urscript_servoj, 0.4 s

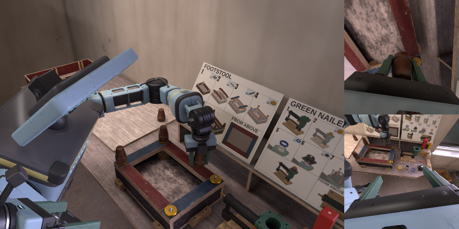R joints 60 77 39 134 -55 91 -2, 293 -303 464, 59 59 -56, 80 -53 28, 110. L joints 117 36 -84 94 -90 96 161, 540 183 180, 0 1 -100, 97 22 0, 47. Torso joints 402. Base. Camera 513 -632 923, -8 84 -54, 100 9 -1
servoj([1.0388, 1.3516, 0.6729, 2.3438, -0.9625, 1.5821, -0.0409]) # right
rq_move(0) # right
servoj([2.0400, 0.6290, -1.4662, 1.6334, -1.5667, 1.6805, 2.8014]) # left
rq_move(146) # left
set_torso([0.402])
set_base([0.000, 0.000, 0.0000])

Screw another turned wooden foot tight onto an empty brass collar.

servoj([1.0383, 1.3493, 0.6737, 2.3455, -0.9632, 1.5825, -0.0397]) # right
servoj([2.0373, 0.3847, -1.4799, 1.2313, -1.6125, 1.6565, 2.7594]) # left
rq_move(170) # left
